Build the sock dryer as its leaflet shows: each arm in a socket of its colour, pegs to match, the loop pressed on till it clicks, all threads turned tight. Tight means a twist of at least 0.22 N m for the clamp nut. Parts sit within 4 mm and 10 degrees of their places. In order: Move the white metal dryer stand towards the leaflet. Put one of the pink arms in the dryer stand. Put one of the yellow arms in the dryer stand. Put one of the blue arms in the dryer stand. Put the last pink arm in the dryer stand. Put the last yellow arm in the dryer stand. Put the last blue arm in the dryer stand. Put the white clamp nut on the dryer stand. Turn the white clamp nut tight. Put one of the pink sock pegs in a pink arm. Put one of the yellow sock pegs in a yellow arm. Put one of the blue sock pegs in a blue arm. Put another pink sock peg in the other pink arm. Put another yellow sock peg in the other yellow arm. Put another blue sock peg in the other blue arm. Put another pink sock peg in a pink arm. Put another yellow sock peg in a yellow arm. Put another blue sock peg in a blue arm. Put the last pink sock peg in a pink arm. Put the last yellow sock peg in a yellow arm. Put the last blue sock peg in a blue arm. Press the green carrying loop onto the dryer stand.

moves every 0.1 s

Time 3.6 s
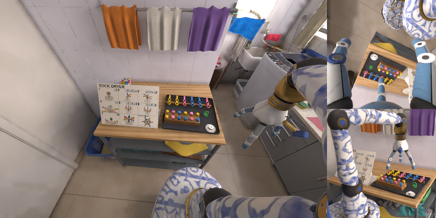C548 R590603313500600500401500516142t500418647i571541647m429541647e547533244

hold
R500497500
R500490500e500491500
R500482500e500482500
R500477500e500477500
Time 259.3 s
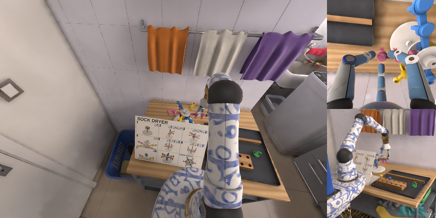C549 R572662384503600500420502559033t500476647i521512646m479512647e547561317

R512487488500524501500
R519495480501540501500
R521500476501551500500e494492493
R519502473500554500500e491494494
R517504473500555501500e492495495
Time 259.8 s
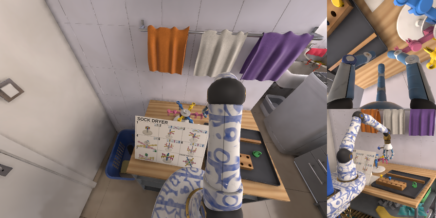C548 R582660373502600500486500599033t500476647i521512646m479512647e545556312

R515506472500555501500
R512506472500555500500
R509507472500556500500
R506507472500555500500
R504508471500555501500e486499497
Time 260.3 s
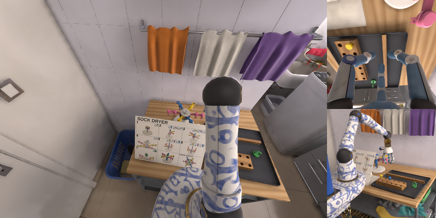C548 R587663358501600500577499564033t500476647i521512646m479512647e541554310

R501508470500555501500
R499509470500555500500
R497509470499555500500
R494510470499556501500
R491511470499555501500e480503500
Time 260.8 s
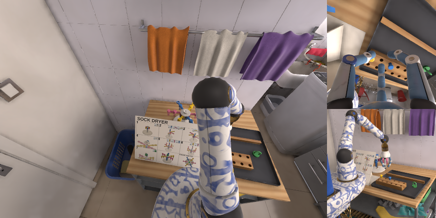C548 R585668343500600500595500468033t500476647i521512646m479512647e534553308

R489512470499554500500e478505501
R487513473499549500500e480505500
R487513477500540500500e485505501
R491512484500527500500e490505503
R495511491499515500500e496506505
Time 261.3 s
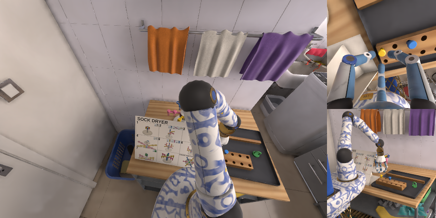C548 R580675331501600501551500414033t500476647i521512646m479512647e525556309

R497508496499506501500e499505504
R499504499
R500502500500500500500
hold
R500500500
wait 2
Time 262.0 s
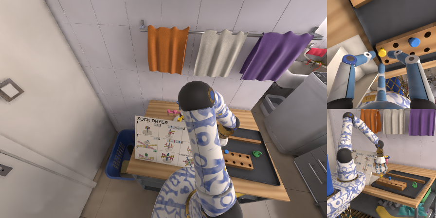C548 R580677330500600500548500412033t500476647i521512646m479512647e525557310

R500503499
R500508499
R501513499
R501515499t500503500i498499500m503499500
R501512499t500505500i493496500m505498500
